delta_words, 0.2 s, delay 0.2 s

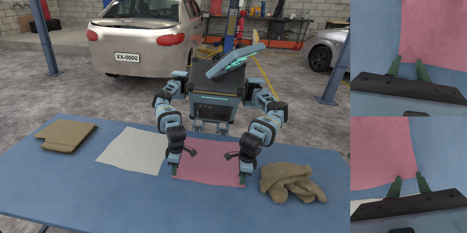R 16 737 743, 0 100 0, -20 0 -98, 39. L 321 737 694, 0 100 1, 20 -1 98, 39. Base. Camera 1588, 1 51 86, 100 -2 0

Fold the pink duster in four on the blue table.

R right 2 down 15 away 2 tipaway 0 L right 4 down 15 away 2 tipaway 0
